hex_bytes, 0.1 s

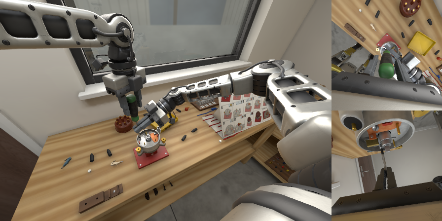R -113 325 301, -77 43 -47, 52 0 -85, 6. L -110 222 302, 0 100 0, 53 0 85, 46. Base. Head -27 38. Camera 506, 0 61 79, 100 0 0

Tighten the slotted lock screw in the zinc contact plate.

800800800800800800F0480080080080080080094E800800800800800
